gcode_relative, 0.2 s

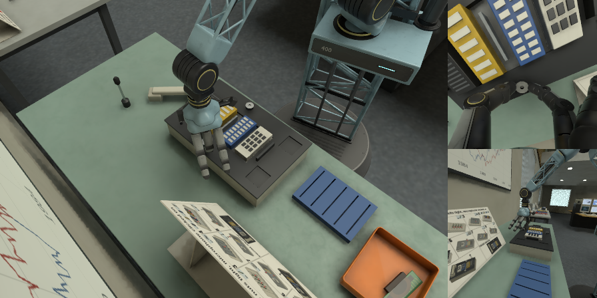R 670 -246 102, 0 1 -100, 69 72 1, 22, tips 0 -24 176, 30 126 156, 0 21 178, -30 126 156. Base. Camera 1115 102 899, -46 -30 -84, -50 87 -3

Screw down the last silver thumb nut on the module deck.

G91 G1 X0.7 Y0.0 Z-0.2 A0.2 B-0.1 C-21.6 S7.9
M100 (thumb) 0.0 3.1 1.1
M100 (middle) 0.0 -3.5 1.5
